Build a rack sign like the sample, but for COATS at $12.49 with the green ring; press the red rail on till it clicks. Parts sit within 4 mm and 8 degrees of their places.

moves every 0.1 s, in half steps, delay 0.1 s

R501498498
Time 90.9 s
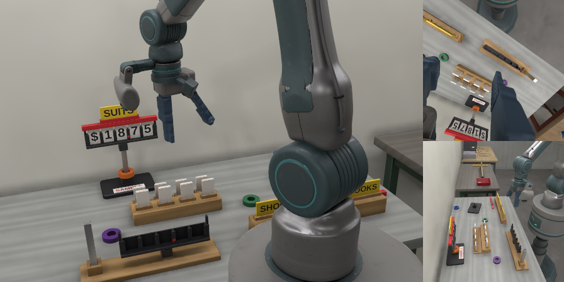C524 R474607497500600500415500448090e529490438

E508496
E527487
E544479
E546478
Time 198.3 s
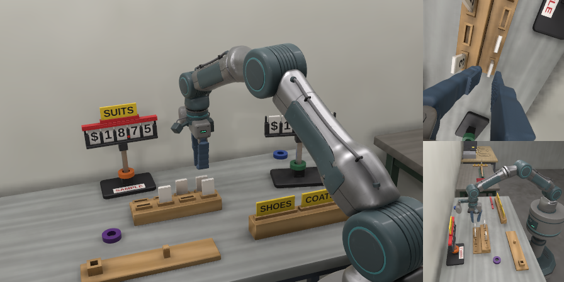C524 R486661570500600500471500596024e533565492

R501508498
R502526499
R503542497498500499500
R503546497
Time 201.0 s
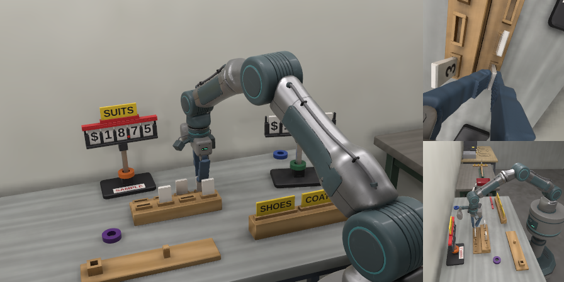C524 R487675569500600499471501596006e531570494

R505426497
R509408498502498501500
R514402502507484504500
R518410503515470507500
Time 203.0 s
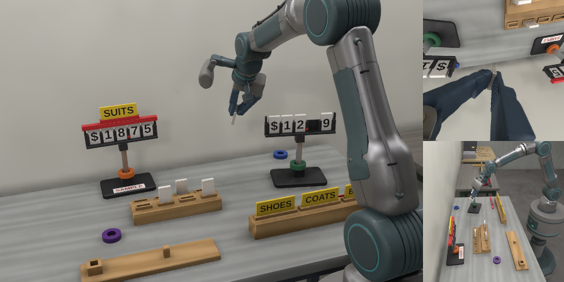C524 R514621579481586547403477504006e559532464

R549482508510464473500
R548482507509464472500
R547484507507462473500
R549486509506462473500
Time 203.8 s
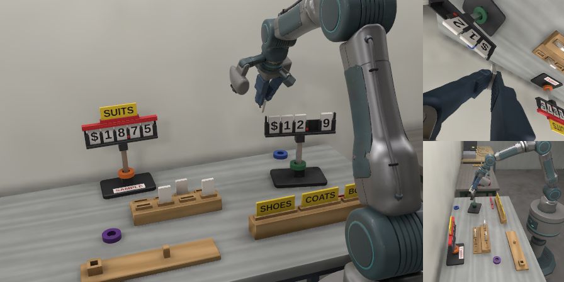C524 R534615583487588546415514450006e565532464

R549484506489462476500
R550484506487462476500
R548484505484462477500
R549484505483462478500
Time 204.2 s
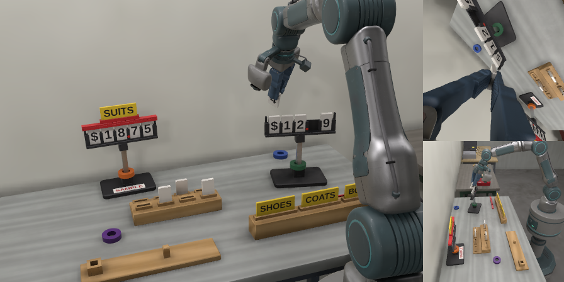C524 R545613585492593536435523427006e567534469

R551486504481462482500
R553486504479462484500
R554486507480462485500
R557488507480462487500
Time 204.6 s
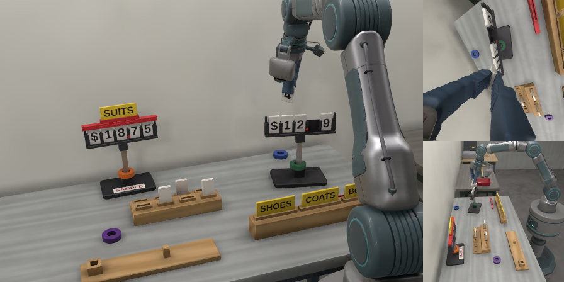C524 R555610587496598522462518409006e569539478

R561494507478462490500
R564502507478462493500
R558516508479464496500
R549530505482468498500
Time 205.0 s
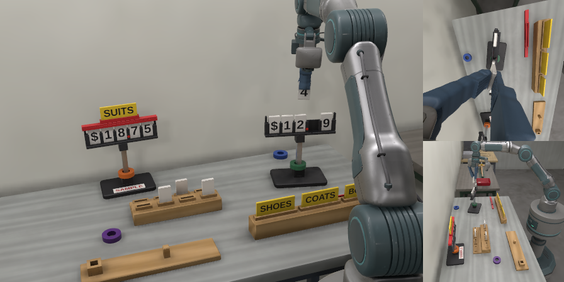C524 R568609589499600505490505401006e573549490

R530540503488480498500
R512540498
R500528496
R498514496
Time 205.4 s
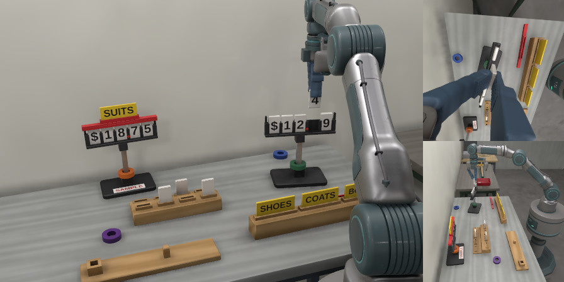C524 R576617591500600495506495400006e576557498

hold
hold
R500498496500498500500
hold
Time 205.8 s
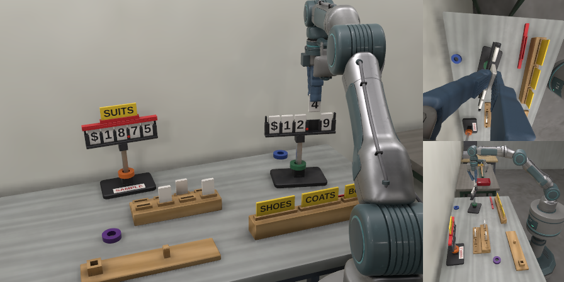C524 R575619591500600496505496400006e576557497

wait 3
R498496496
R496496496
hold
hold
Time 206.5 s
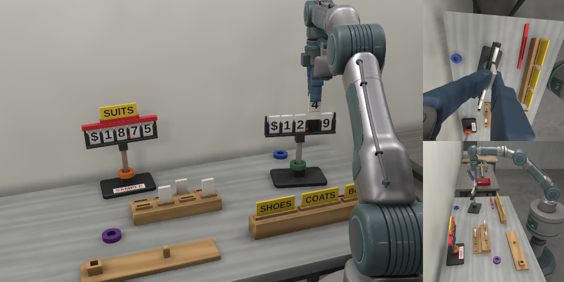C524 R575619590500600496506496400006e575557497

hold
R500510496
R498522496
R498526498
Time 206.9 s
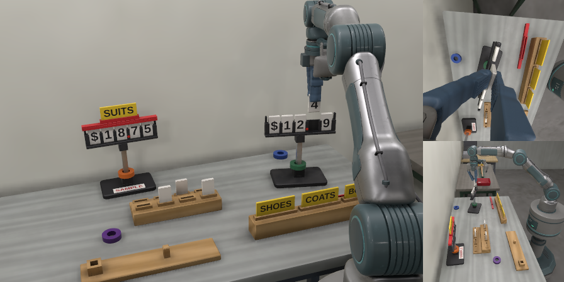C524 R575620590500600496506496400006e575557497

R498524498
R500520498
R500516496
R500520496502500500500
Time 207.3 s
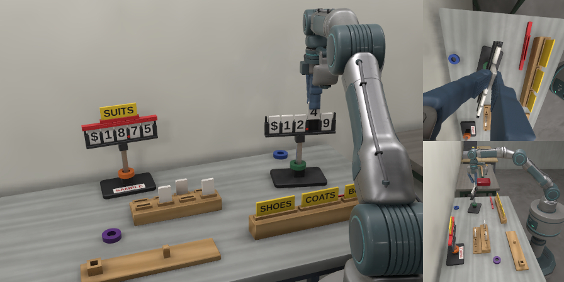C524 R575626590500600496506496400006e575557497

R500528496
R500532498
R498530498
R498522496
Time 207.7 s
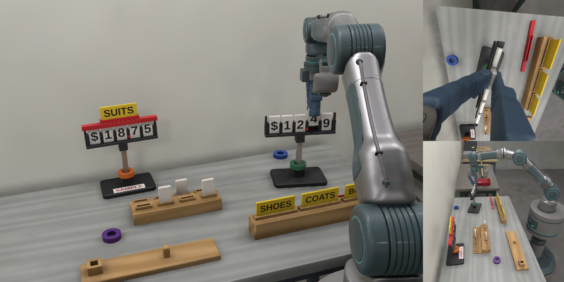C524 R575632590500600496506496400006e575557497

R498510496
hold
hold
R500496496500500500513
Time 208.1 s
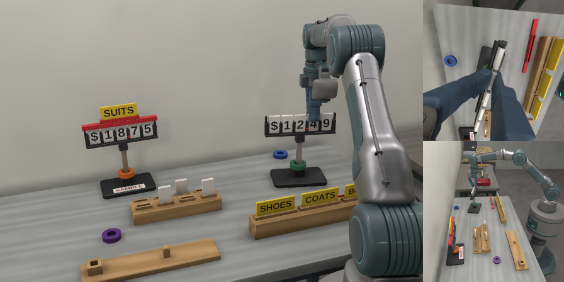C524 R575635590500600496506496400006e575557497

hold
hold
hold
hold
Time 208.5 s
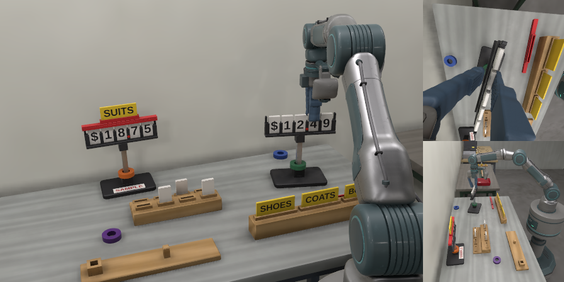C524 R575635590500600496506496400020e575557497

R498480494
R501462490
R507448480504500498500
R516450471508498498500
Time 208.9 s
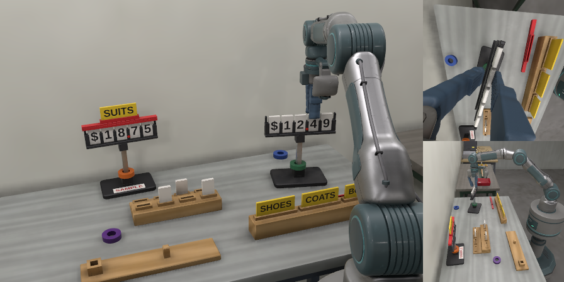C524 R575632590500600496506496400020e575556496

R524468459514496501500
R533496452520496501500
R536516448524496500500
R534524446526494498500
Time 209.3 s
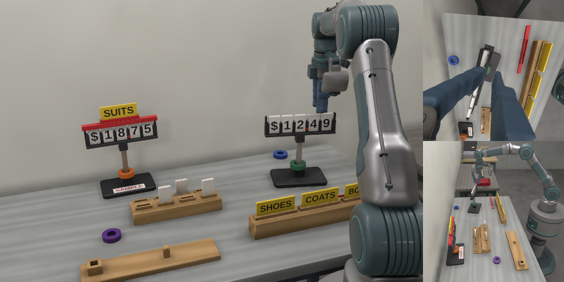C524 R580626583500600506508506401020e578544484

R535532445529492494500
R538540441529492495516
R541552434523490494500
R545564431511488493500
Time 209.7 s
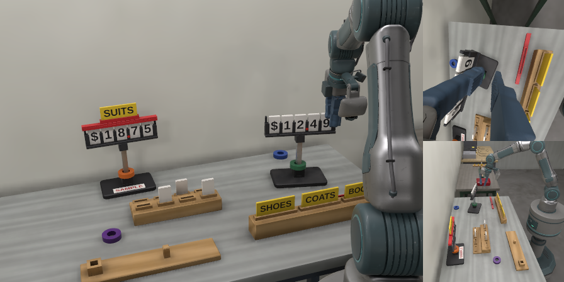C524 R588633571501596526514526404020e580532466

R542576433491488495500
R537584437472490495500
R529592446464490499500
R522596456463490502500
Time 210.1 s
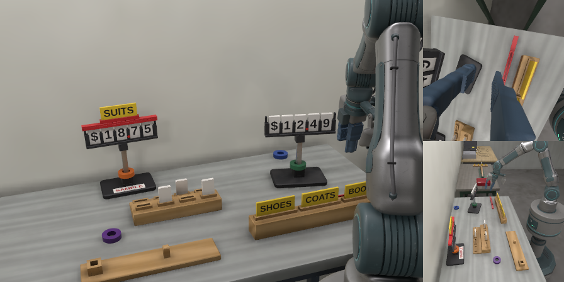C524 R597649558502597523522522405036e583532465

R516594469468492503500
R509586480479494501500
R503568488490498499500
R502548494
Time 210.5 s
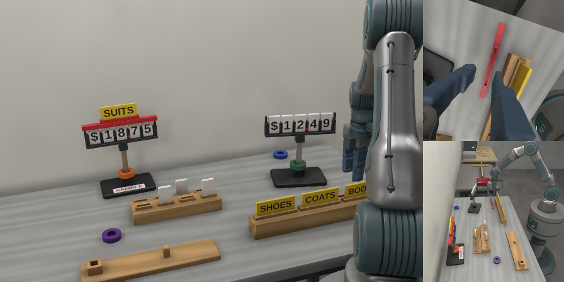C524 R600669551500600501528501404036e587541479

R501528498500500500500
R501516498
hold
hold
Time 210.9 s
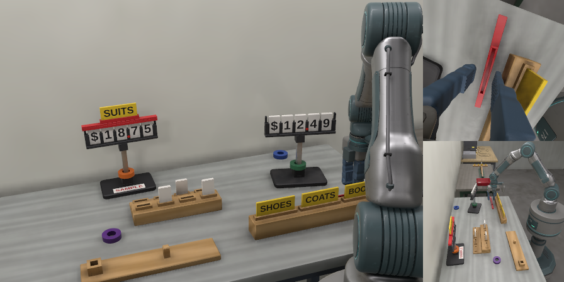C524 R601677551500600500529500404036e588545484

hold
R498512499
R498526501
R495530503
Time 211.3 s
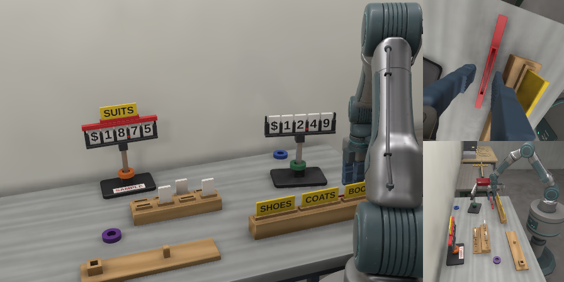C524 R601678551500600500528500404036e588545484

R497526503
R498520501
R498516501
R498508501
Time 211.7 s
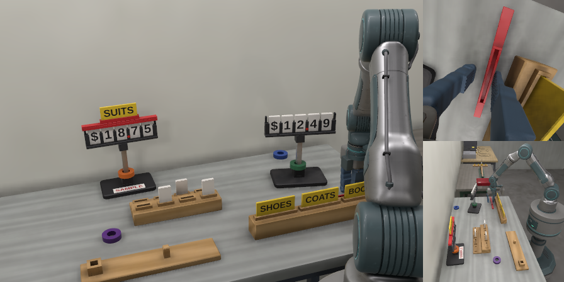C524 R600685552500600499528499404036e588549488

R498504499
hold
hold
R501498498500500500464
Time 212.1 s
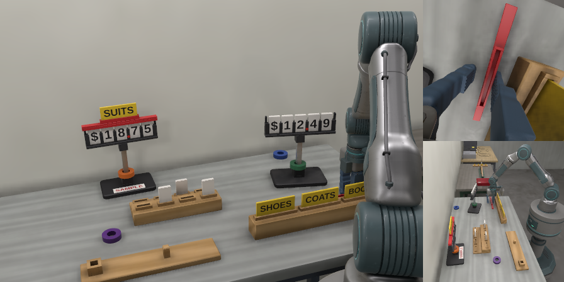C524 R600686552500600500528500404036e588550489

hold
hold
hold
R499498498
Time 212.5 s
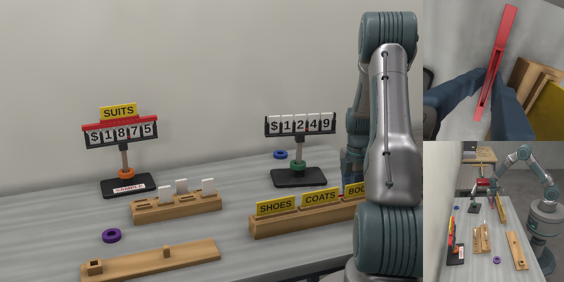C524 R600686552500600500528500404015e588550489

hold
hold
R499480498
R496460501502500499500
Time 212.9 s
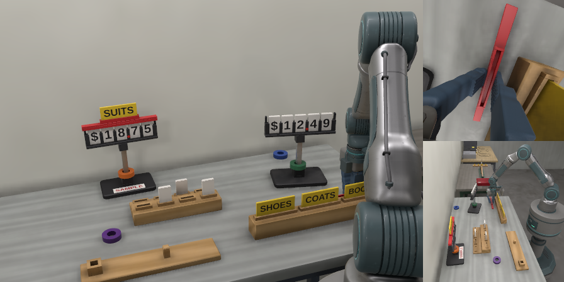C524 R600686552500600499528499404014e588550489

R488432511511502499500
R479416523521504498500
R470408533530506498500
R462412539534506499500
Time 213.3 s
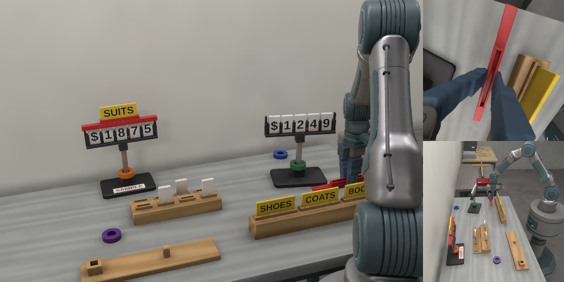C524 R597672556502599510527509404014e586543482

R459414545535506501500
R460416548534508504500
R456414548532508505500
R456412548523508507500
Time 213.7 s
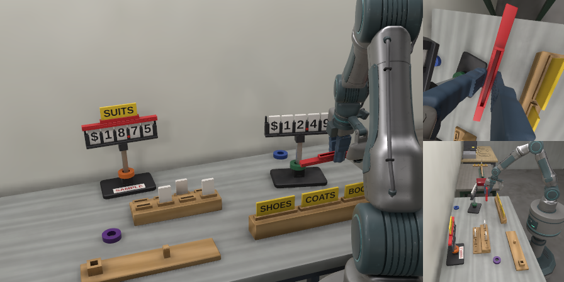C524 R589655566502594534521532408014e581535470

R453412544503508507500
R457416540483508505500
R458422536473508504500
R463428531469508504500
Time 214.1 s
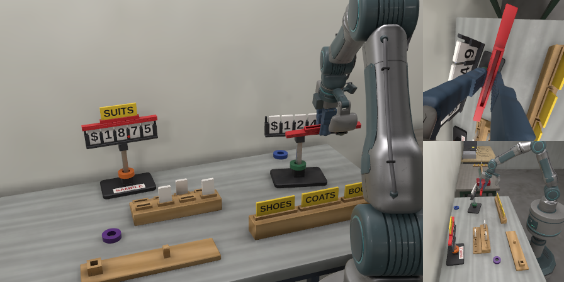C524 R579637576501595532514531406014e577533468

R464434528471508503500
R467440527474506501500
R466446525476504502500
R468456525478504500500
